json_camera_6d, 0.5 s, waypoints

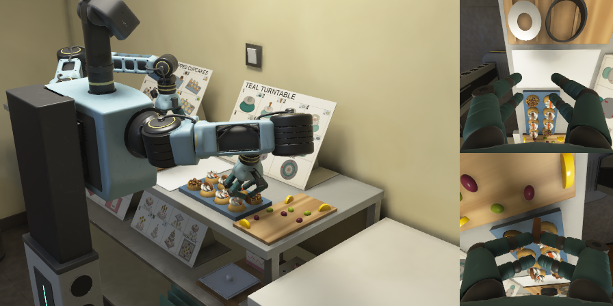R 42 126 1598, -9 80 59, -91 17 -37, 6, tips 19 -11 109, 19 12 109, -19 9 108, -19 -9 108. L -201 -74 1819, 1 93 38, 76 -25 60, 43, tips 19 30 131, 19 -30 131, -19 -30 131, -19 29 131. Base. Camera 774, -1 -93 -37
{"right": {"position": [0.042, 0.126, 1.598], "rotation": [0.395, 0.572, -0.719, -0.914, 0.168, -0.369], "gripper": 0.006, "thumb": [0.019, -0.011, 0.109], "index": [0.019, 0.012, 0.109], "middle": [-0.019, 0.009, 0.108], "ring": [-0.019, -0.009, 0.108]}, "left": {"position": [-0.201, -0.074, 1.819], "rotation": [-0.651, -0.277, 0.706, 0.759, -0.253, 0.600], "gripper": 0.043, "thumb": [0.019, 0.030, 0.131], "index": [0.019, -0.030, 0.131], "middle": [-0.019, -0.030, 0.131], "ring": [-0.019, 0.029, 0.131]}, "base": [0.000, 0.000, 0.000]}

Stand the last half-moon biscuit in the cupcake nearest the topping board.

{"right": {"position": [0.005, 0.117, 1.621], "rotation": [0.644, 0.518, -0.563, -0.745, 0.258, -0.615], "gripper": 0.004, "thumb": [0.019, -0.010, 0.108], "index": [0.019, 0.010, 0.108], "middle": [-0.019, 0.010, 0.108], "ring": [-0.019, -0.010, 0.108]}, "left": {"position": [-0.202, -0.074, 1.820], "rotation": [-0.651, -0.277, 0.706, 0.759, -0.253, 0.600], "gripper": 0.043, "thumb": [0.019, 0.030, 0.131], "index": [0.019, -0.030, 0.131], "middle": [-0.019, -0.029, 0.131], "ring": [-0.019, 0.029, 0.131]}, "base": [0.000, 0.000, 0.000]}
